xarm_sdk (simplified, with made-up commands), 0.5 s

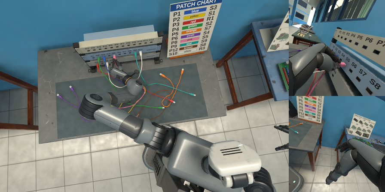R 308 -420 224, -7 30 -95, 98 18 -2, 96, tips 17 -13 122, 29 106 123, 6 107 125, -18 107 121. L 402 597 197, 78 50 -37, 42 -87 -26, 0, tips 15 -44 123, 24 -57 126, 6 -50 124, -14 -43 57. Base. Camera 62 264 1196, 20 8 -98, 37 -93 0
right.set_servo_cartesian([308.1, -420.4, 224.2, -179.0, -17.6, 100.1])
right.set_gripper_position(850)
right.move_thumb(16.9, -12.8, 121.9)
right.move_index(29.1, 106.1, 123.5)
right.move_middle(5.6, 107.1, 124.6)
right.move_ring(-18.0, 106.9, 121.0)
left.set_servo_cartesian([402.0, 597.1, 197.1, -144.4, -63.0, -6.4])
left.set_gripper_position(0)
left.move_thumb(14.7, -43.8, 123.3)
left.move_index(24.4, -57.3, 126.5)
left.move_middle(5.6, -49.7, 123.9)
left.move_ring(-13.6, -43.0, 57.0)
base.move(0.0, 0.0, 0.0)

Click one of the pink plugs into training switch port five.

right.set_servo_cartesian([305.4, -422.5, 224.1, -179.3, -17.7, 100.2])
right.move_thumb(16.8, -12.7, 121.9)
right.move_index(29.1, 105.9, 123.5)
right.move_middle(5.6, 107.0, 124.6)
right.move_ring(-18.0, 106.8, 121.1)
left.set_servo_cartesian([421.4, 604.2, 193.6, -144.4, -62.9, -6.9])
left.set_gripper_position(4)
left.move_thumb(21.6, -78.8, 103.6)
left.move_index(22.3, -32.6, 115.3)
left.move_middle(5.6, -34.5, 114.6)
left.move_ring(-13.5, -42.6, 57.4)
base.move(-0.3, 0.0, 0.1)
